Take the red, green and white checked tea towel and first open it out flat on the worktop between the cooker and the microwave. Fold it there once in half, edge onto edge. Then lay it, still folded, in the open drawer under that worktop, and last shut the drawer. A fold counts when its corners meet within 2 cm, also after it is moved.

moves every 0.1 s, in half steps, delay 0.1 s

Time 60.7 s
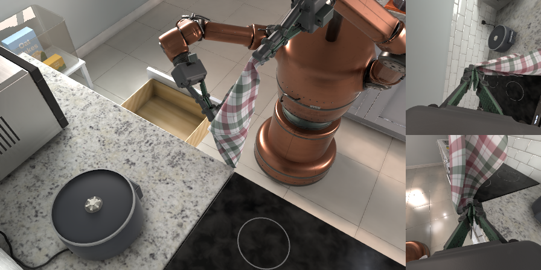C552 R501683415543547423425471440002e485692545 L528606387429536439527593524002e641643436

R427434541492532531500e509466553 L482522494502500499500
R426436540493532532500e510468549 L482526492
R422440538493532532500 L479530491500502500500
R419448535495530534500 L478534493e504512483
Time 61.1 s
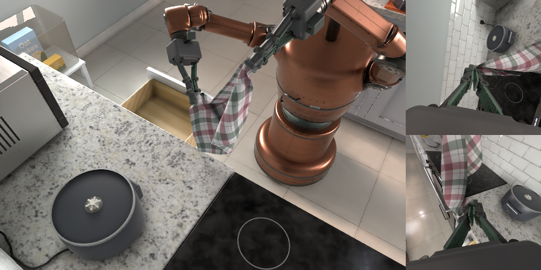C552 R488672422518549415422454457002e486686555 L525611386430537439528593525002e639644435

R410460530499530535500 L477542491497502503500e512514477
R403466528500528537500 L477548491495504504500
R397472525503526537500 L475554492495506507500
R395478521504526539500 L474558491495506507500
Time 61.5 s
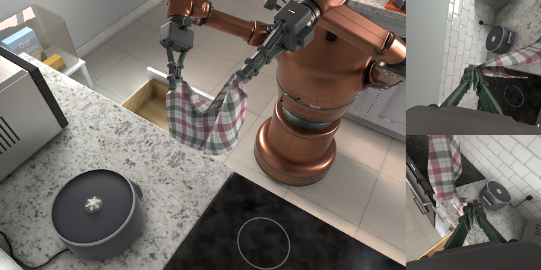C552 R472664428492548413428437472002e487683559 L520618385429535439527594523002e640647431

R393480520505526540500 L472560492495506507500
R395480521505526540500 L471558493494506508500
R393480523505526540500e500498494 L472560492494506508500
R393480523504526539500e500496494 L474562491494506508500
